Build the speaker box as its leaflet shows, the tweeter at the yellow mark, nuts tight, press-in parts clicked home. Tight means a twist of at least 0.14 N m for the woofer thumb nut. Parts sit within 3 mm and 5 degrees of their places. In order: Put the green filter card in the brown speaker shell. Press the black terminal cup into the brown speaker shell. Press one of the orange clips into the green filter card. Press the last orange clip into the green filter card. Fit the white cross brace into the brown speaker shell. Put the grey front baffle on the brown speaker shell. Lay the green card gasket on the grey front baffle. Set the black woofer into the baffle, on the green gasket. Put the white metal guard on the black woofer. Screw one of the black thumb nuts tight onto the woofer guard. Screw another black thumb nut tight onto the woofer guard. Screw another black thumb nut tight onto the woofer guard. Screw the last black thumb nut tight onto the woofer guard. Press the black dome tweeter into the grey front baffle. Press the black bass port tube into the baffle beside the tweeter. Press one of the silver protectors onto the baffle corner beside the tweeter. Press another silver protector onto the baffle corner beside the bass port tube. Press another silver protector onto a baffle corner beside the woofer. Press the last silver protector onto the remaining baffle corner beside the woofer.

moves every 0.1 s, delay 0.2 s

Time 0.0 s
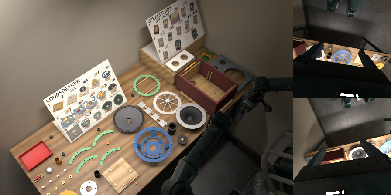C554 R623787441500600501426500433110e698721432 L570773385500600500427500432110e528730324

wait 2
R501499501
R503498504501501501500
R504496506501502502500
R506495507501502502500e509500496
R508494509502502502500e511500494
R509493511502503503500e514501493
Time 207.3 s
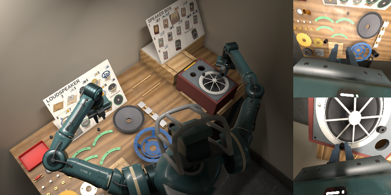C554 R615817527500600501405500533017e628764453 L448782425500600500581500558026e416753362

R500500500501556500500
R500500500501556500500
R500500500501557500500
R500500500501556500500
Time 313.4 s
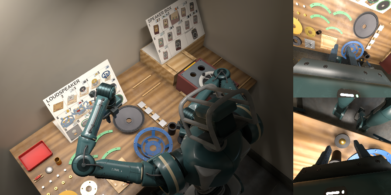C554 R552840436500600500473500404072e601783493 L461782425500600500568500574026e443752357

R500521499
R500517500
R500509500
hold
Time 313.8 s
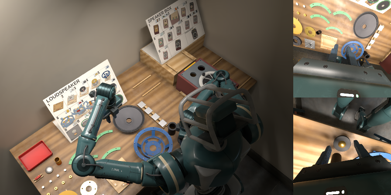C554 R552847436500600500471500404072e601788492 L461782425500600500568500574026e443752357

hold
R500500500501500501460
R500500500501500501460
R500500500500500500460
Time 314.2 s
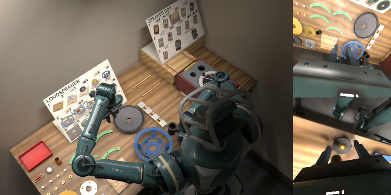C554 R552849436500600500471500404071e601788492 L461782425500600500568500574026e443752357

R500500500500500500460
R500498500500500500490
R500490500500500500490
R500482500500500500490
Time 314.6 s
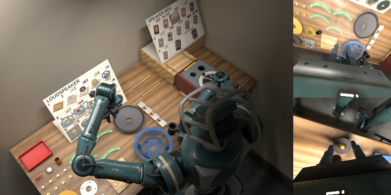C554 R552849436499600501471501404056e601788492 L461782425500600500568500574026e443752357

R500479500
R500481501
R500489500
R500496500
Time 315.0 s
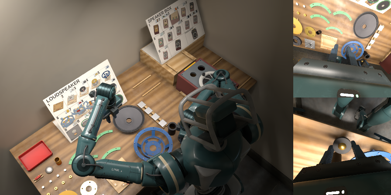C554 R552841436499600501471500404056e601783493 L461782425500600500568500574026e443752357

hold
hold
R500485500
R500468501
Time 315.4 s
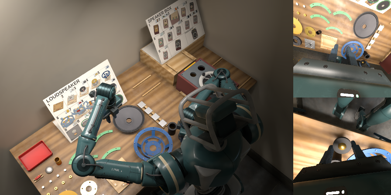C554 R552839436499600501471500404056e600783493 L461782425500600500568500574026e443752357

R500455503500502500500
R501449507500505499500
R503449517500513499500
R506455528500522500500
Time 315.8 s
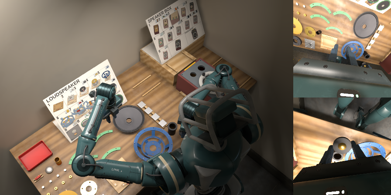C554 R552825437499600501469500405056e600776493 L461782425500600500568500574026e443752357

R509467540500532500500
R510480549500538499500e544489500
R511490554500542500500e547496498
R512497555500543500500e543501496
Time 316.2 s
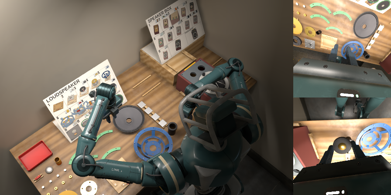C554 R556807453500600500431500428056e616765495 L461782425500600500568500574026e443752357

R512500556500544500500e535501494
R511500555501543499500
R511500555501543499500
R511499555501543500500
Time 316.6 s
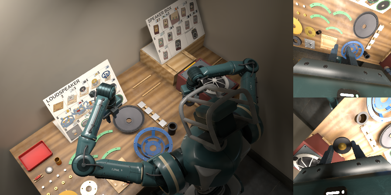C554 R561806477500600500401500485056e632765493 L461782425500600500568500574026e443752357

R511500555501543500500
R511500555501543500500
R511500555501543500500
R511500555501543499500
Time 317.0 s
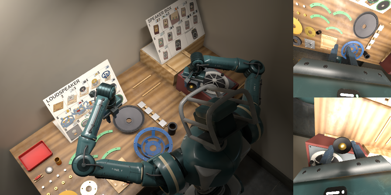C554 R566806501500600500413500548056e638766491 L461782425500600500568500574026e443752357

R511500555501543499500e493496502
R510501552501541500500
R507507539501531500500
R504513524501519500500
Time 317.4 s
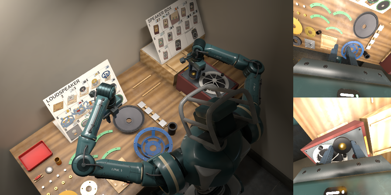C554 R570806522500600499452501588056e637766492 L461782425500600500568500574026e443752357

R501510512501509500500
hold
R499500500
hold
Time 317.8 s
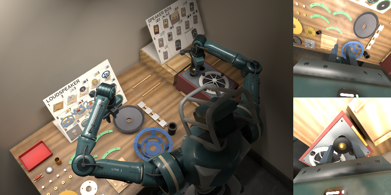C554 R572809531500600500476500597056e634767492 L461782425500600500568500574026e443751357

hold
hold
R499505500
R498511500500500501500
R499512500
